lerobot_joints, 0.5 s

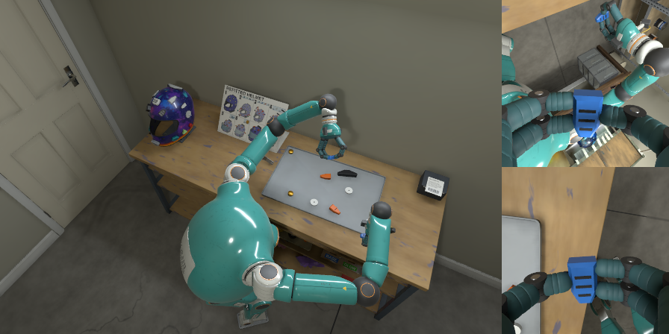R joints 104 51 -61 87 -90 100 0, 556 -128 952, 2 0 -100, -53 -85 -1, 18, tips 0 -20 129, 12 16 130, -12 16 130. L joints 102 66 -28 84 -48 98 1, 471 133 1216, -15 -75 -64, 54 -60 59, 18, tips 0 19 129, 12 -16 130, -12 -16 130. Torso joints 414. Base. Camera -24 -567 2211, 13 60 -79, 96 -27 -5
{"right_j1.pos": 104.4, "right_j2.pos": 51.3, "right_j3.pos": -61.4, "right_j4.pos": 86.6, "right_j5.pos": -89.8, "right_j6.pos": 99.8, "right_j7.pos": 0.4, "right_grip.pos": 15, "right_thumb_x.pos": 0.0, "right_thumb_y.pos": -19.7, "right_thumb_z.pos": 128.9, "right_index_x.pos": 11.5, "right_index_y.pos": 15.5, "right_index_z.pos": 130.3, "right_middle_x.pos": -11.5, "right_middle_y.pos": 15.9, "right_middle_z.pos": 129.9, "left_j1.pos": 102.2, "left_j2.pos": 65.7, "left_j3.pos": -28.2, "left_j4.pos": 83.7, "left_j5.pos": -48.4, "left_j6.pos": 98.0, "left_j7.pos": 1.5, "left_grip.pos": 15, "left_thumb_x.pos": 0.0, "left_thumb_y.pos": 19.3, "left_thumb_z.pos": 128.7, "left_index_x.pos": 11.5, "left_index_y.pos": -16.0, "left_index_z.pos": 130.4, "left_middle_x.pos": -11.5, "left_middle_y.pos": -16.2, "left_middle_z.pos": 130.0, "t1.pos": 413.8, "forward.pos": 0.0, "left.pos": 0.0, "turn_left.pos": 0.0}

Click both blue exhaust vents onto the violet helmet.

{"right_j1.pos": 96.6, "right_j2.pos": 45.3, "right_j3.pos": -63.9, "right_j4.pos": 77.6, "right_j5.pos": -90.4, "right_j6.pos": 97.6, "right_j7.pos": -5.2, "right_grip.pos": 3, "right_thumb_x.pos": 0.0, "right_thumb_y.pos": -7.5, "right_thumb_z.pos": 121.7, "right_index_x.pos": 11.5, "right_index_y.pos": 3.5, "right_index_z.pos": 123.3, "right_middle_x.pos": -11.5, "right_middle_y.pos": 5.5, "right_middle_z.pos": 125.0, "left_j1.pos": 94.3, "left_j2.pos": 59.7, "left_j3.pos": -29.9, "left_j4.pos": 76.7, "left_j5.pos": -51.4, "left_j6.pos": 99.8, "left_j7.pos": -3.2, "left_grip.pos": 3, "left_thumb_x.pos": 0.0, "left_thumb_y.pos": 6.6, "left_thumb_z.pos": 122.4, "left_index_x.pos": 11.5, "left_index_y.pos": -4.7, "left_index_z.pos": 125.3, "left_middle_x.pos": -11.5, "left_middle_y.pos": -5.7, "left_middle_z.pos": 125.2, "t1.pos": 465.4, "forward.pos": 0.1, "left.pos": 0.0, "turn_left.pos": 0.0}
